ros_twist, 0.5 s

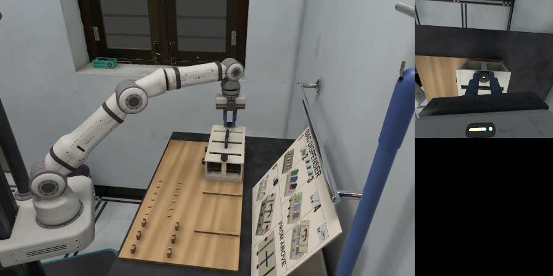R 738 64 948, 0 0 -100, 96 -27 0, 23. Base. Camera 337 -988 1551, 24 82 -51, 96 -28 0

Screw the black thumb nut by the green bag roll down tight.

twist: {linear: {x: 0.000, y: 0.000, z: 0.000}, angular: {x: 0.00, y: 0.00, z: -2.02}}
gripper: {position: 0.012}
cmd_vel: {linear: {x: 0.000, y: 0.000}, angular: {z: 0.000}}
